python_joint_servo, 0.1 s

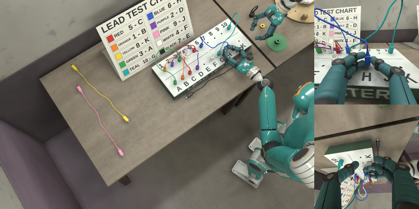R joints 70 85 -64 114 102 -48 -118, 468 -227 118, 20 47 -86, -92 39 0, 35, tips 0 -27 145, 12 26 147, -12 25 146. L joints 25 -8 -41 89 -70 -41 152, 525 -99 76, 98 -19 -7, -19 -98 -9, 9, tips 0 16 145, 12 -10 146, -12 -9 147. Torso joints 456. Base. Camera 328 643 1351, 21 -24 -95, -77 -64 0
right.servo_j([1.220, 1.485, -1.125, 1.986, 1.773, -0.840, -2.052])
right.gripper.move(0.035)
right.move_thumb(0.000, -0.027, 0.145)
right.move_index(0.012, 0.026, 0.147)
right.move_middle(-0.012, 0.025, 0.146)
left.servo_j([0.441, -0.133, -0.714, 1.561, -1.215, -0.714, 2.655])
left.gripper.move(0.009)
left.move_thumb(0.000, 0.016, 0.145)
left.move_index(0.012, -0.010, 0.146)
left.move_middle(-0.012, -0.009, 0.147)
torso.move(0.456)
base.move(0.000, 0.000, 0.000)

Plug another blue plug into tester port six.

right.servo_j([1.220, 1.485, -1.124, 1.985, 1.774, -0.840, -2.053])
right.gripper.move(0.036)
right.move_middle(-0.012, 0.026, 0.146)
left.servo_j([0.441, -0.132, -0.714, 1.547, -1.227, -0.709, 2.671])
left.gripper.move(0.000)
left.move_thumb(0.000, 0.001, 0.139)
left.move_index(0.012, 0.000, 0.141)
left.move_middle(-0.012, 0.000, 0.143)
